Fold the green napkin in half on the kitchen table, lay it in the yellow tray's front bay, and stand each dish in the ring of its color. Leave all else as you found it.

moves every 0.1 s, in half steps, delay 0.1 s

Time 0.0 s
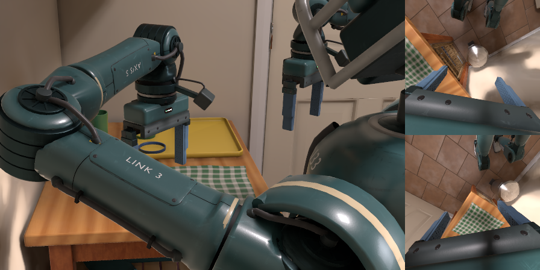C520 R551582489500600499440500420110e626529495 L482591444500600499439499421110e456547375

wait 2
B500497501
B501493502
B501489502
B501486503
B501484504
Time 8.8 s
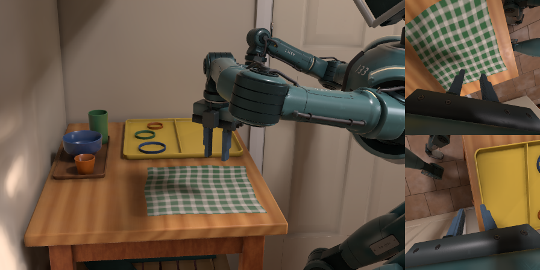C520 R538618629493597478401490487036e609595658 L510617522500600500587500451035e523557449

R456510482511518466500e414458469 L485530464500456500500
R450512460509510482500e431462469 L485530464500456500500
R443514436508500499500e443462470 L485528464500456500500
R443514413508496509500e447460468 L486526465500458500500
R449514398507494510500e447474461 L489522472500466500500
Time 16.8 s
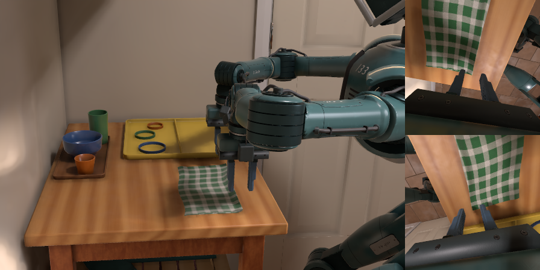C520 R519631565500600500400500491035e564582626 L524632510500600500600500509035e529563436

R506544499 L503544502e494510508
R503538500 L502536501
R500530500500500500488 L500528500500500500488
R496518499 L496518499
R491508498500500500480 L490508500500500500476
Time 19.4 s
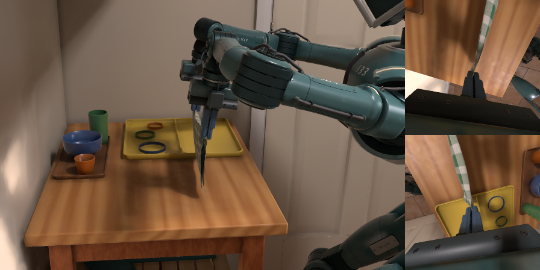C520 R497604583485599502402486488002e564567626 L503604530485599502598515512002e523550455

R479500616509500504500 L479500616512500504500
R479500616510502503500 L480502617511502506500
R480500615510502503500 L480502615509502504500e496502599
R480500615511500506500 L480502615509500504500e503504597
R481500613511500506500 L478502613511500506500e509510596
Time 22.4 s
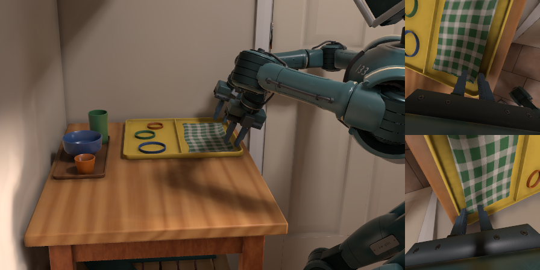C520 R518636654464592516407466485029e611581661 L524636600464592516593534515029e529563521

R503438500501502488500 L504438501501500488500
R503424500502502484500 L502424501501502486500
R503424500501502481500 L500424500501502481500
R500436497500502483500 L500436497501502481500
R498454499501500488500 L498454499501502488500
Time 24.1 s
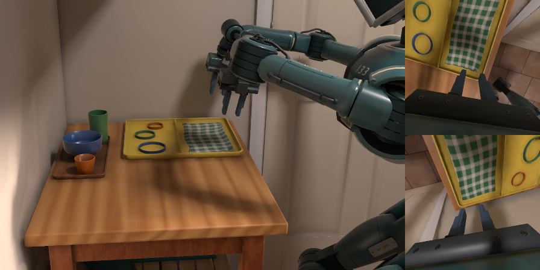C520 R513612650481597518403484483030e596572658 L522612596481597518597516517030e528555512

B504501560
B504501566
B505501571
B505501572
B505501572
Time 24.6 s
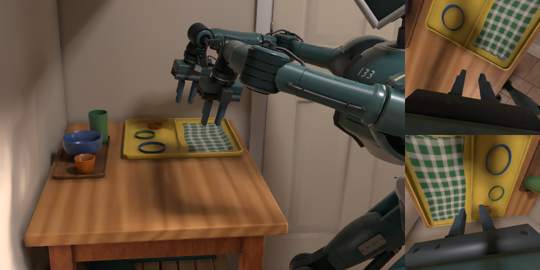C520 R485612621478597513409484461030e564572647 L506612571478597513591516539030e532555490

B505501569
B505501562
B504501552
B503500542
B502500530
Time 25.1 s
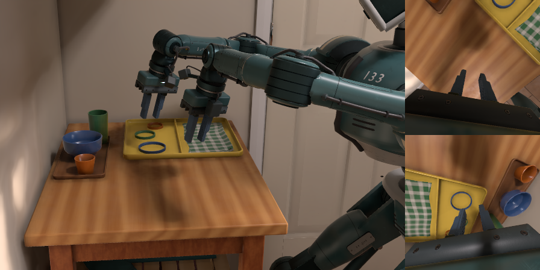C520 R464612584475597507422485439030e533572629 L496612540475597507578515560030e542555468

B501500516
hold
hold
hold
hold
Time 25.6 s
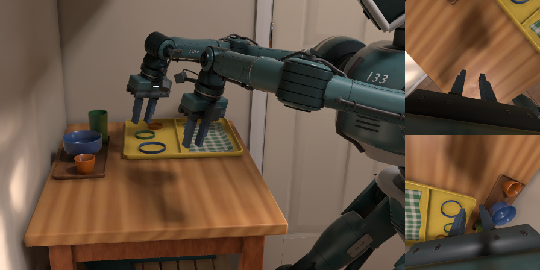C520 R460612575475597506426484435030e527572624 L496612533475597506575516565030e545555464

R478504496489522494505 L513494480498504496540
R456510492480544487500 L528488459497506490540
R450512488475554484500 L540482435497508488540
R450510488472558487500 L551478424496512485540
R451508489470558493500 L556476417495514484540
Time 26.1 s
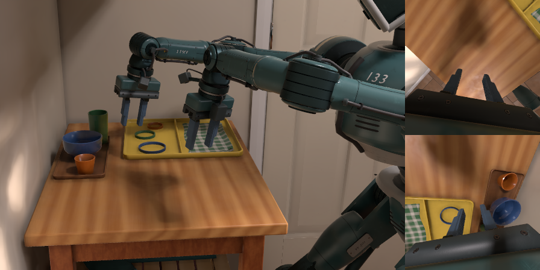C520 R453614573484599499410485460035e523573616 L501610525481598505578512561052e546553455

R451508489468558496500 L557474413493514482540
R451508489468558499500 L553476418493512482540
R448508489469560502500 L550478425495510484500
R444508491468560506500 L539484444495508486500
R442506492468558509500 L526490462496506492500
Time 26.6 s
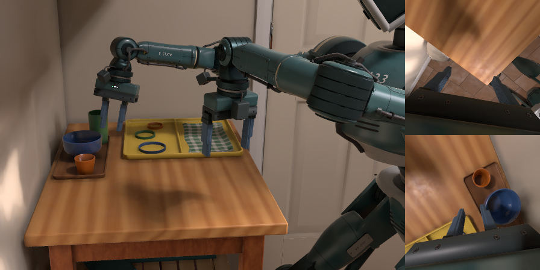C520 R439616570482596479403486520035e519575608 L516603502496600502586503552097e554551435

R445506494474552511500 L513494480498504496500
R455504494480542510500
R472504497488524506500
hold
R500498500500500503500
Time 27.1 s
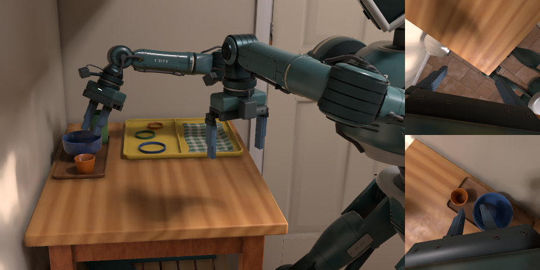C520 R426618568464588470422489561035e518578605 L519602497500600500587500549110e556550431

hold
R500500500500500500500
hold
hold
R507526508
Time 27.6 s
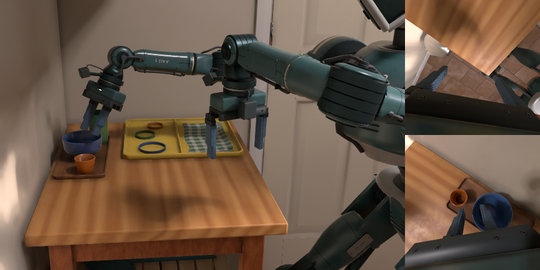C520 R426618568463588470422488561035e518578606 L519602497500600500587500549110e556550431

R514552515
R510558513
R504546505
R500526500
hold
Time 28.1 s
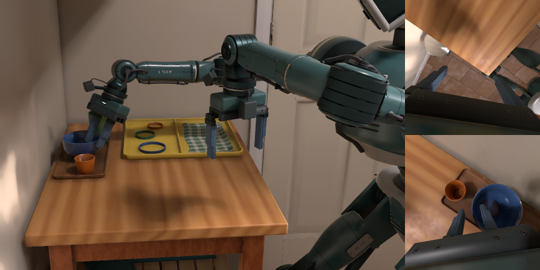C520 R428629570463588470422488561035e520584610 L519602497500600500587500549110e556550432

R500500500
R500500500500500500465
hold
hold
hold
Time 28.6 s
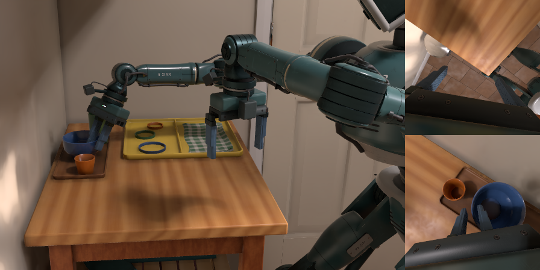C520 R428630570463588470422488561020e520584609 L519602497500600500587500549110e556550431

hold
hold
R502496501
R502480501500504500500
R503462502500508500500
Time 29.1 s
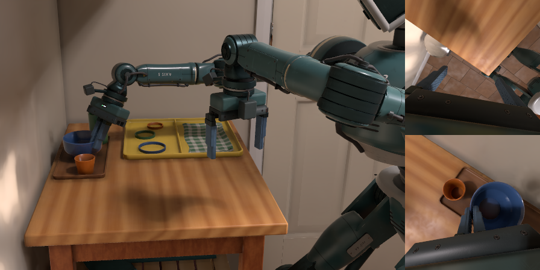C520 R428630570463588470422488561006e520584610 L519602497500600500587500549110e556550431

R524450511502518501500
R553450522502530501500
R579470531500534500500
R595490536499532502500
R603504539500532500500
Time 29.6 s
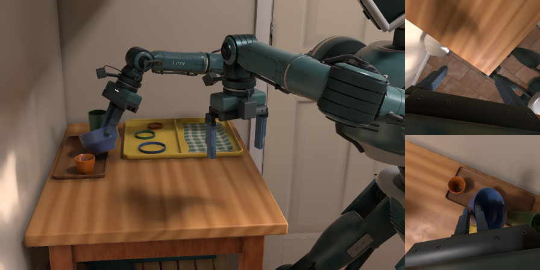C520 R438619575457588478436488576014e527580623 L519602497500600500587500549110e556550432

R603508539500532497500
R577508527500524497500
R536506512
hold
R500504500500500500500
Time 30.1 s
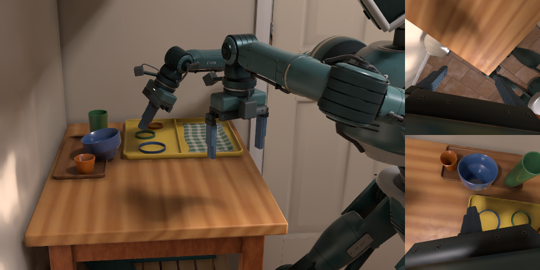C520 R460620583453588489455488589000e541579639 L519602497500600500587500549110e556550431

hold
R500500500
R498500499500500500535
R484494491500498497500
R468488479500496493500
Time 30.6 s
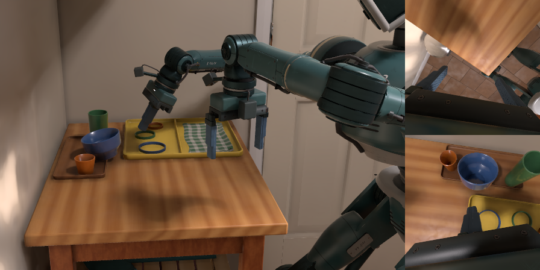C520 R460620582453587489455488589000e541580639 L519602497500600500587500549110e556550431

R449482465502494487500
R432482454503492485500
R427486451503492485500
R432494454503494485500
R443498463504494488500
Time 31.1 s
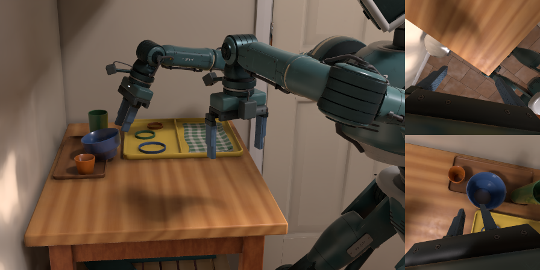C520 R445616573464593488449492586035e526579622 L519602497500600500587500549110e556550432

R459500475503496492500
R480500487501498496500
R492500497
hold
hold
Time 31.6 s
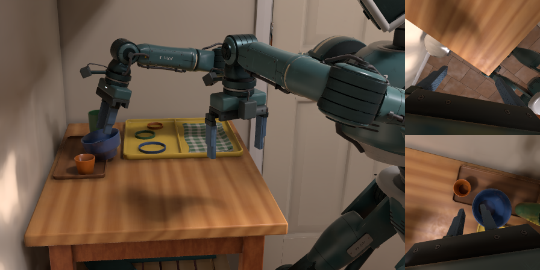C520 R436616567472595488446494584035e518576606 L519602497500600500587500549110e556550432

R505532504500500503500
R510560507499500504500
R510564507
R508548503499500502465
R504526501500500500500
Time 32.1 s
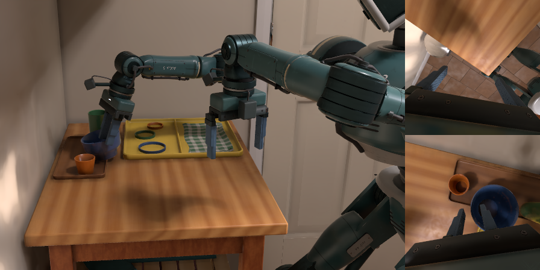C520 R437626568470595488446493584035e520581610 L519602497500600500587500549110e556550431

hold
hold
hold
hold
R500494500
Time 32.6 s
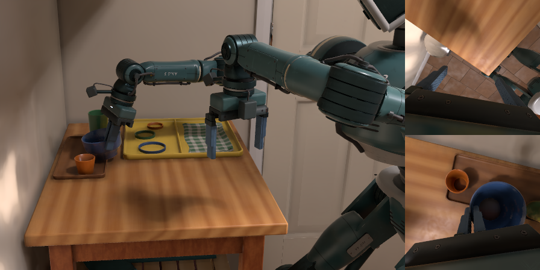C520 R438629568470595488446494584007e520582610 L519602497500600500587500549110e556550431

R500476500500502503500
R506456505499504504500
R533448519498508509500
R563452536499512512500
R586472551499514514500
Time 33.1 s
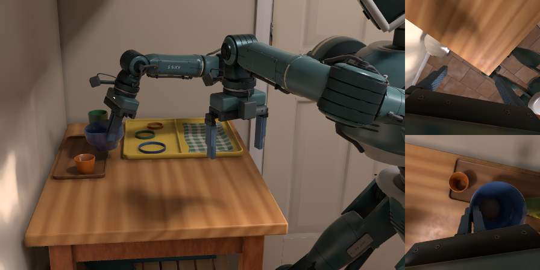C520 R441622570466593488449492586006e523580616 L519602497500600500587500549110e556550431

R597494557498514513500
R598512555498514513500
R589522548499512512500
R564530535
R536534522500502500500
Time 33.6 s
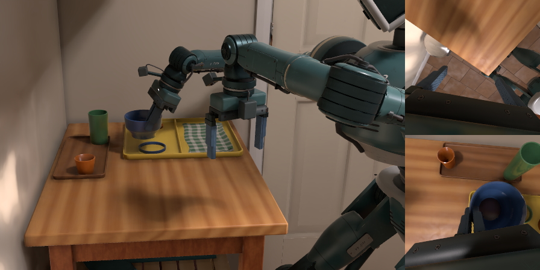C520 R465620584453588492462488592006e544580642 L519602497500600500587500549110e556550431

R516524509
R506508502
hold
hold
R494510501
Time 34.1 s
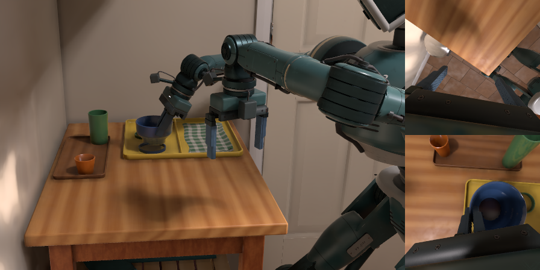C520 R471625586453588492463488592006e549580645 L519602497500600500587500549110e556550431

R490520500
R492520497
R498516499
R500516500
R500516500
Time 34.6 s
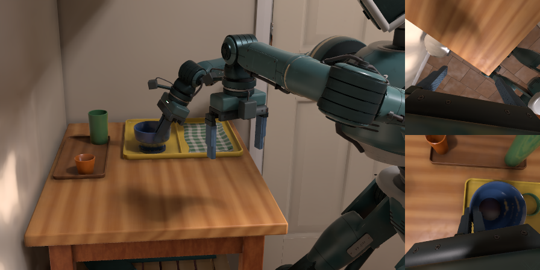C520 R469630586453588492463488592006e548581644 L519602497500600500587500549110e556550431

hold
hold
hold
R500504500500500500520
hold
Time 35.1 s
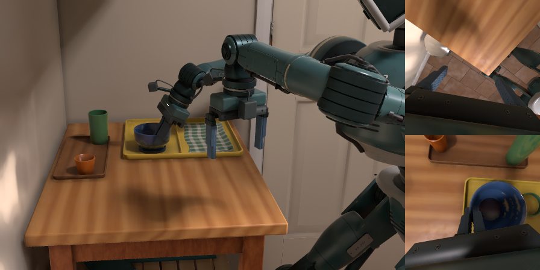C520 R469631586452588492463488592007e548581644 L519602497500600500587500549110e556550431

hold
hold
hold
hold
R500490500
R500470500
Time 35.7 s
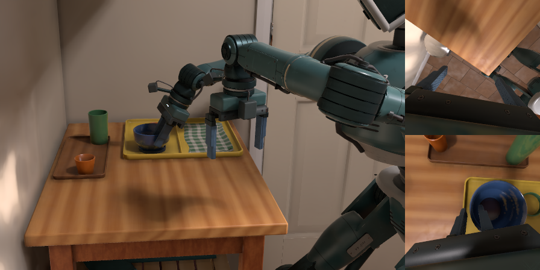C520 R469632586453588492463488592026e548582644 L519602497500600500587500549110e556550432

R494448495498504499540
R479432485496508499540e475484484
R455444467494512498540
R430474450494514498538
R414500439494514498500
